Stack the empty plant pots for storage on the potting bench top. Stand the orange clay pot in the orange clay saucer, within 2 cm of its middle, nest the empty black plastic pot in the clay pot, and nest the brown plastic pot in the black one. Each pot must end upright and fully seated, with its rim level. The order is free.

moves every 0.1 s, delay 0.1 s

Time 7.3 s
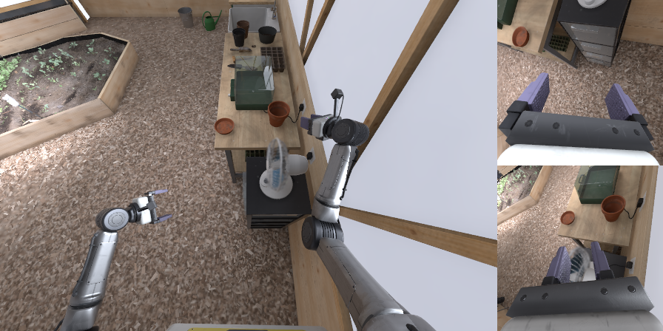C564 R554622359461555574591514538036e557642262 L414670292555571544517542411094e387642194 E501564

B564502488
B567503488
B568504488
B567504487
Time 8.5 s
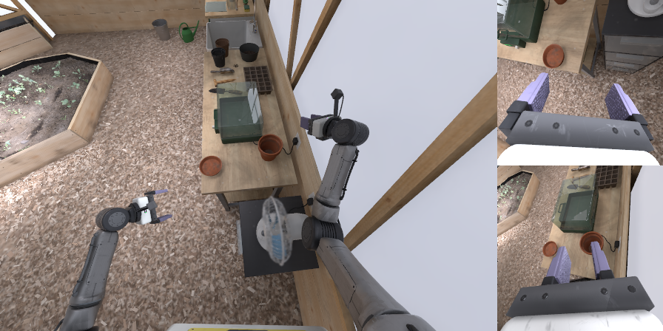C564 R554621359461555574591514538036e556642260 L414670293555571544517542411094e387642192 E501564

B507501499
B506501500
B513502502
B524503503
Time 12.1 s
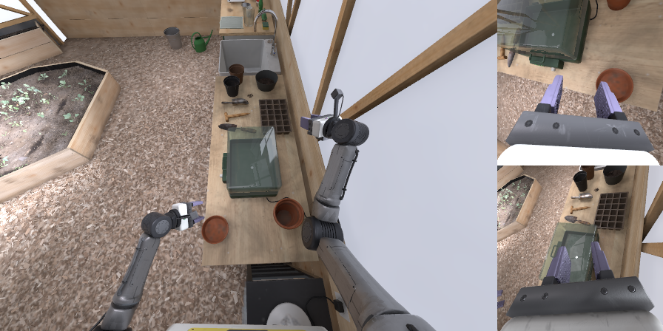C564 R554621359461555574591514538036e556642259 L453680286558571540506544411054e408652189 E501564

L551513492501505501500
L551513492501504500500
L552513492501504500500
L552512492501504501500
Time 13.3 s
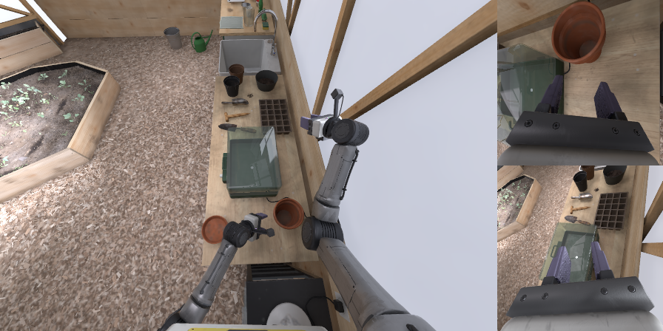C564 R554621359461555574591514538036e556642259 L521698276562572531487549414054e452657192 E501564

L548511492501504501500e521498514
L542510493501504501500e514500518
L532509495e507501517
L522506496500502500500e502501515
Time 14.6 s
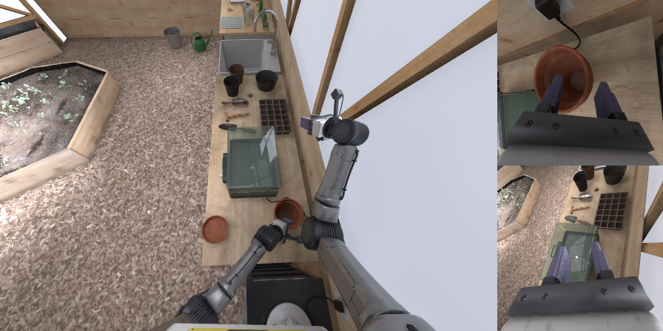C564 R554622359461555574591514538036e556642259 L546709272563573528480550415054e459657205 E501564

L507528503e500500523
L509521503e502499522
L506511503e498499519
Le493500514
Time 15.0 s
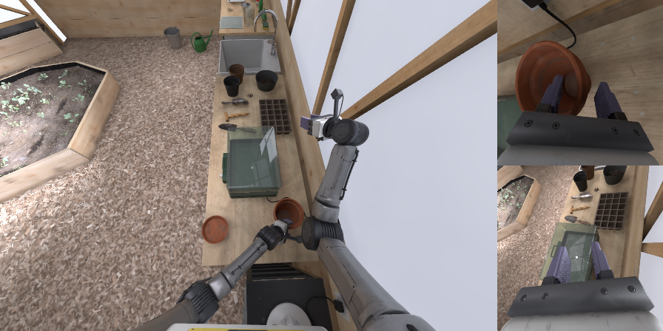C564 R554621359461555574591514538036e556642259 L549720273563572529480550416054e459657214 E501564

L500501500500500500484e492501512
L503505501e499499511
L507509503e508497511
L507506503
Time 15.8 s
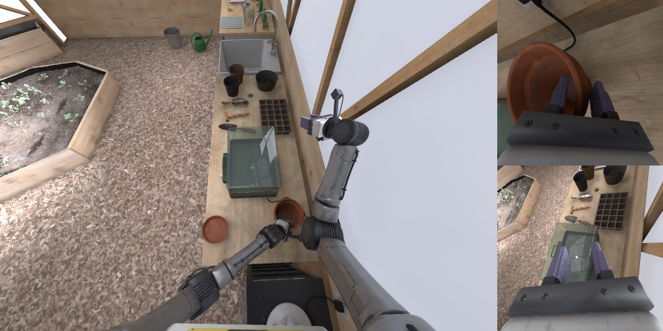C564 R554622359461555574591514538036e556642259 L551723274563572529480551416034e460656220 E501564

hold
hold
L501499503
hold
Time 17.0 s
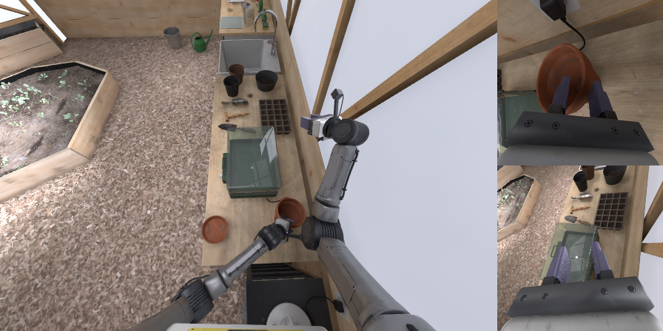C564 R554621359461555574591514538036e556642259 L544707273560572535488552415035e451659206 E501564

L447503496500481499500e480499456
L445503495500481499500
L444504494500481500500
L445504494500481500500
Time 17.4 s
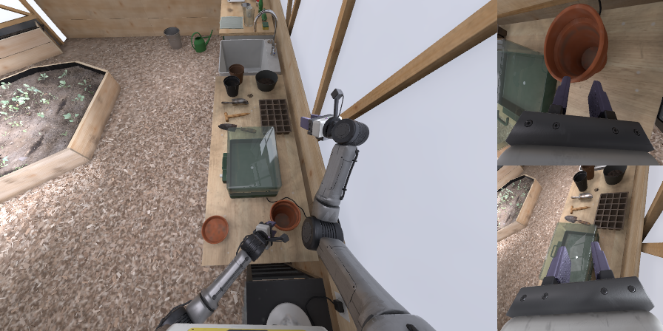C564 R554621359461555574591514538036e556642259 L521707272549571551512552415024e444657187 E501564

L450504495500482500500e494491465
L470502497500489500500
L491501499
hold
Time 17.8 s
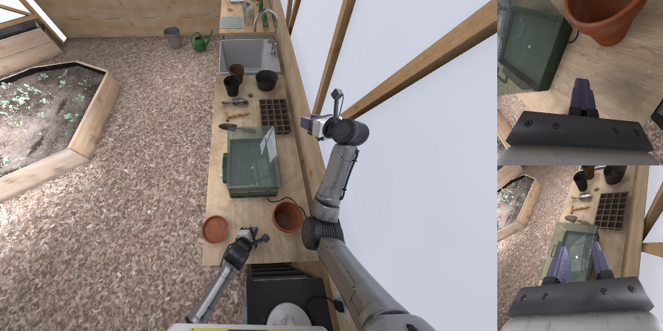C564 R554621359461555574591514538036e556642259 L504708270538571559529552419000e442655178 E501564

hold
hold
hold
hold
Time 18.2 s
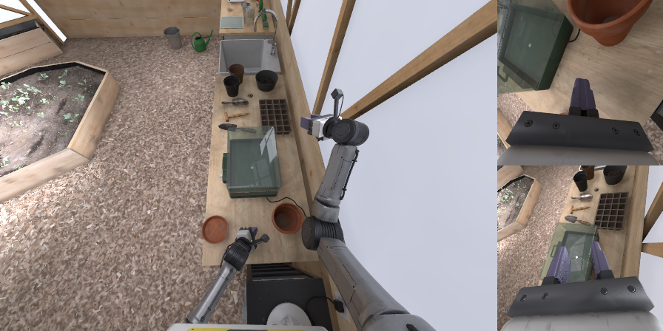C564 R554621359461555574591514538036e556642259 L505708270538571559529552419000e442655178 E501564

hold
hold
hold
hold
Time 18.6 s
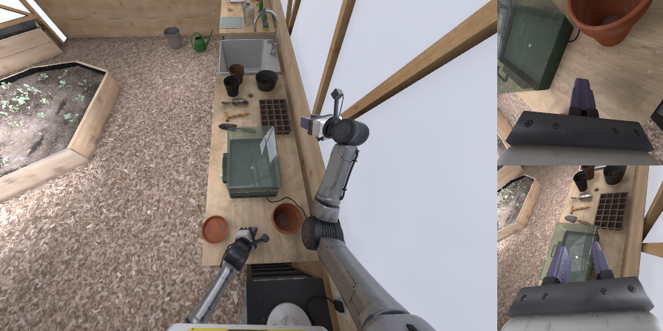C564 R554621359461555574591514538036e556642259 L505708270538571559529552419000e442655178 E501564

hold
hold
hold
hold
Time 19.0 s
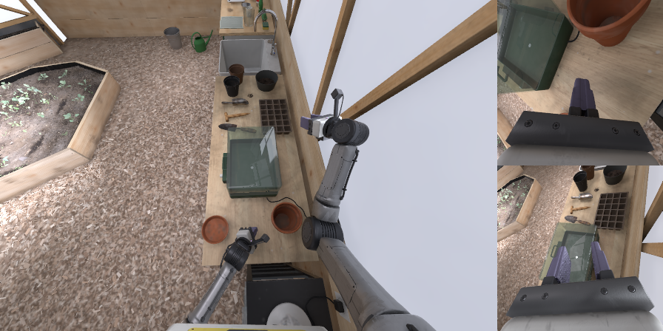C564 R554621359461555574591514538036e556642259 L505708270538571559529552419000e442655178 E501564

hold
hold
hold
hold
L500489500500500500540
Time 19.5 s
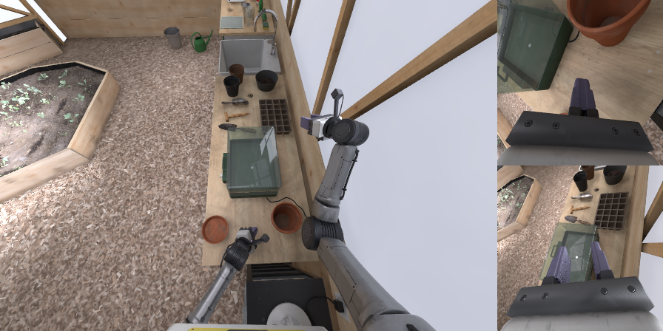C564 R554621359461555574591514538036e556642259 L505708270538571559529552419000e442655178 E501564

L503480500500501500540
L517481498500507500540
L531487496499513500540e498505517
L540494495499516501540e499507525
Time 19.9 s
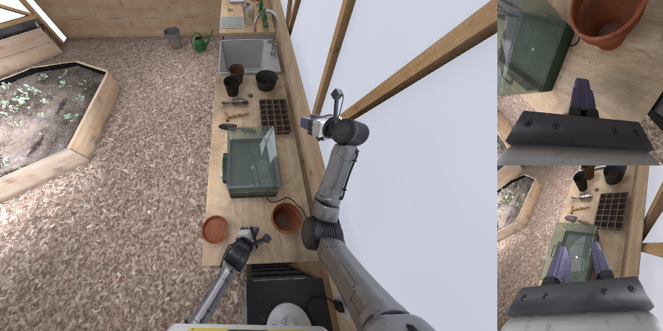C564 R554621359461555574591514538036e556642259 L510701270542571556523552418002e442655180 E501564

L543500494499518501540
L544502493499519500538
L544502493499518500500
L541502494500517500500e509504532
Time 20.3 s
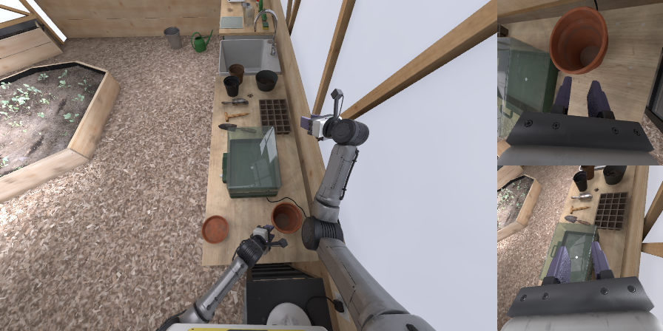C564 R554621359461555574591514538036e556642259 L528701267555572542500551414038e445658193 E501564

L537502494500516500500e508503532
L526502496499512500500
L519501497499508500500
L510500498
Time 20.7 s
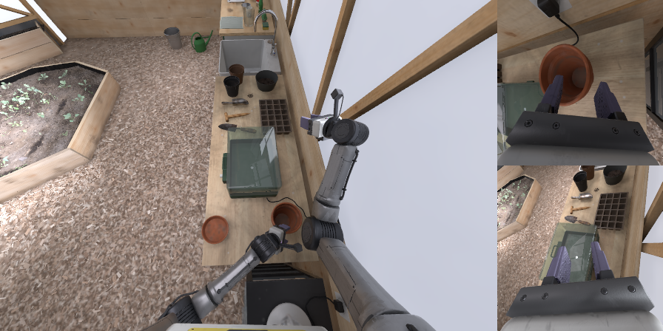C564 R554621359461555574591514538036e556642259 L542702265562573530483550415054e449659203 E501564

L503500500500502500500
hold
hold
L500510501
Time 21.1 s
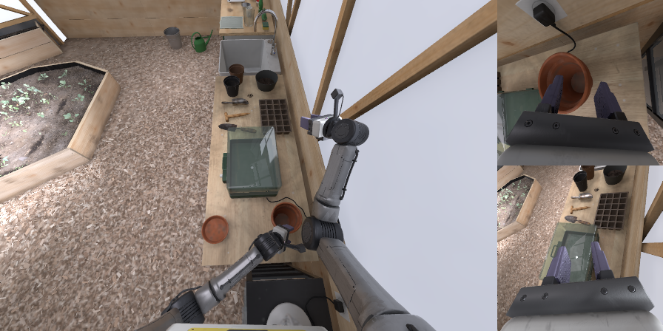C564 R554621359461555574591514538036e556642259 L544702264563573528480550416054e449659204 E501564

L500521503
L500529505500499500500
L501533506
L505530506e508499515
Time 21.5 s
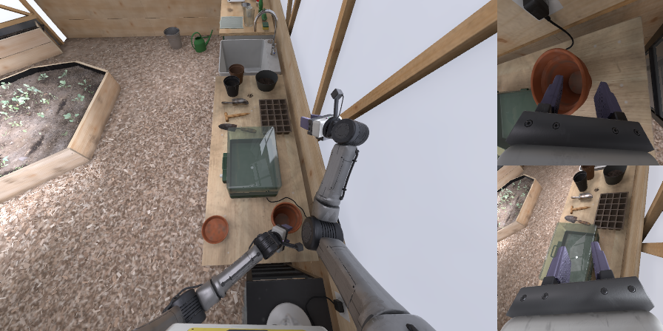C564 R554621359461555574591514538036e556642259 L544712266562573529481550416054e451659207 E501564

L508524506500500500484
L510518506
L510514504
L506507503
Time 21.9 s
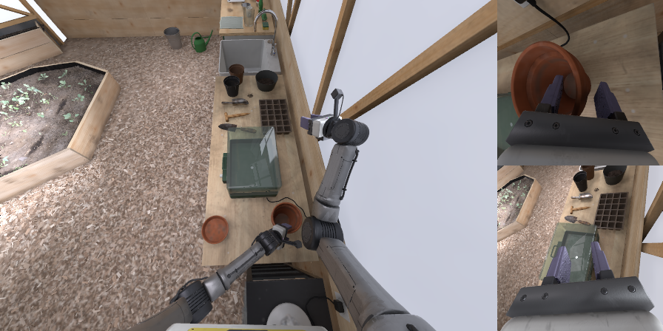C564 R554621359461555574591514538036e556642259 L548722268563573529481550416054e457658213 E501564

L501502501
hold
L500500500500500500463
L500500500
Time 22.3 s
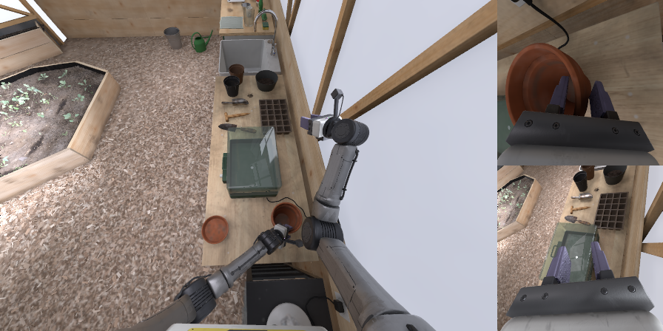C564 R554621359461555574591514538036e556642259 L549723269562573529481550416034e457657213 E501564

hold
hold
hold
hold
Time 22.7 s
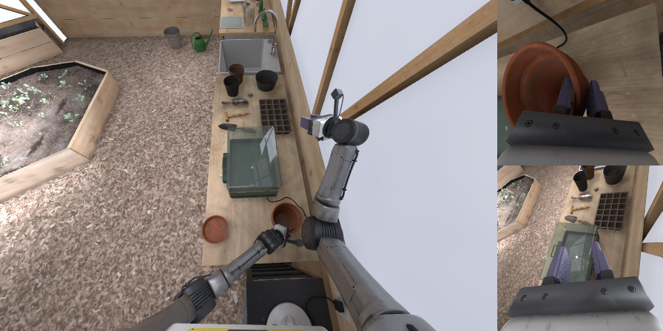C564 R554621359461555574591514538036e556642259 L549723268562574527480548414025e457657214 E501564

hold
L501488503504500499500
L501476503505500498500
L500462503
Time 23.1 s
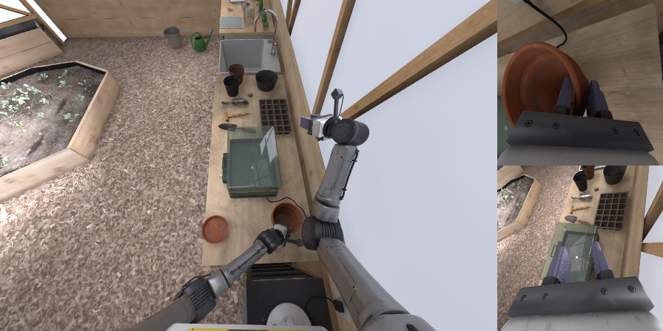C564 R554621359461555574591514538036e556642260 L548721268562574527480548414025e457658212 E501564

L493456501505498498500e486502481
L476465500504491499500e482502472
L459480500503486499500e479502462
L450493499503483499500e480500457
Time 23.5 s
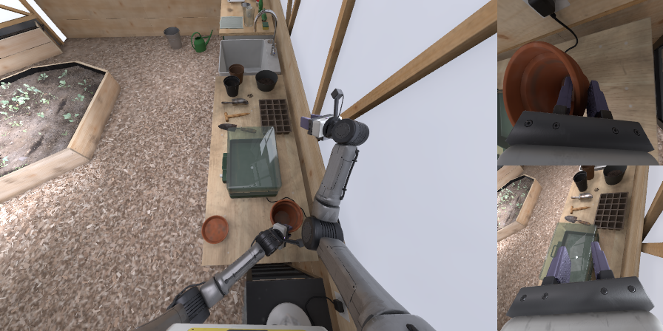C564 R554621359461555574591514538036e556642259 L541707269560573534488549414025e449659201 E501564

L448496500504481499500e484496456
L449498499503481499500e487493458
L449499499503482500500e490492461
L448500499503482500500e493491463
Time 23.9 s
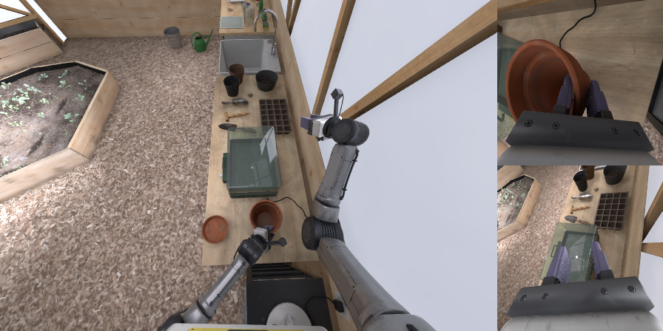C564 R554621359461555574591514538036e556642259 L519708268548573549513549414025e443656183 E501564

L449499499503482499500e496490465
L448500499503481500500e500488468
L447499499503481501500
L447499499503482501500
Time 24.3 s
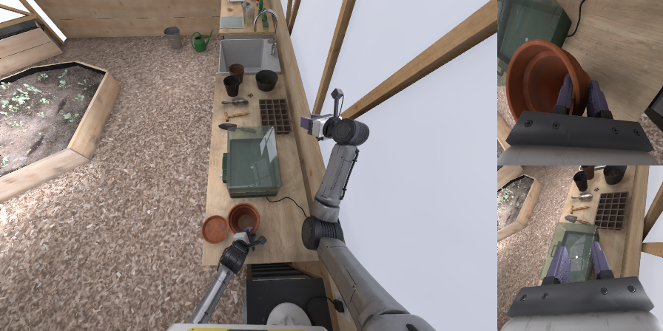C564 R554621359461555574591514538036e556642259 L496709267533572561537549421025e442652170 E501564

L448499498503482501500
L450499498503483501500e507490481
L455499498502485501500e505492486
L464498499502488501500e506495490
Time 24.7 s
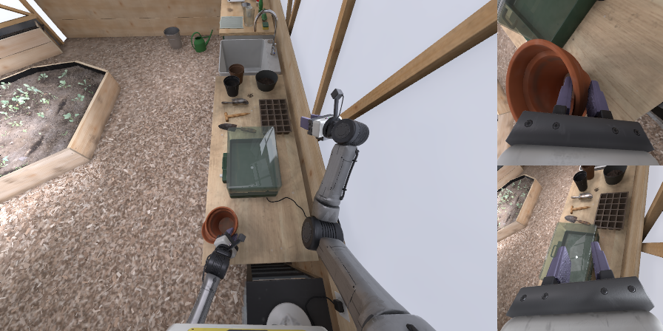C564 R554622359461555574591514538036e556642259 L474710266516572567557549434025e443648162 E501564

L475497500503492502500e507496493
L487497500503496502500
hold
hold
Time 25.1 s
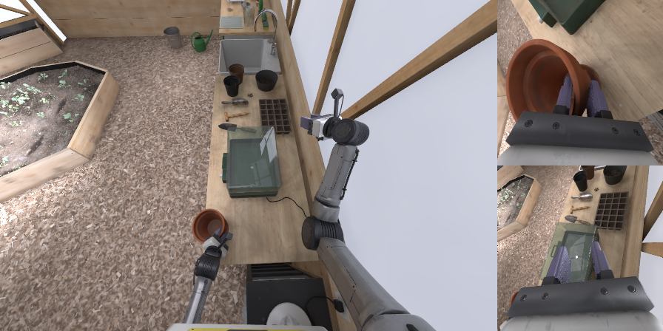C564 R554621359461555574591514538036e556642260 L465710266509572569564548440025e444647160 E501564

L500497500503500503500
hold
L499497500503500503500
L499496501
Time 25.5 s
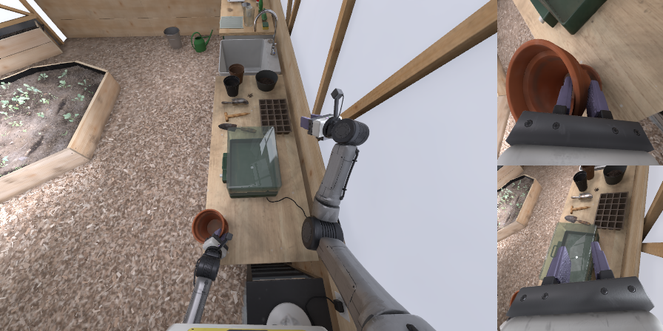C564 R554621359461555574591514538036e556642260 L465710266509572569563549441025e445647160 E501564

hold
hold
hold
L499496501503500503500
L499496502
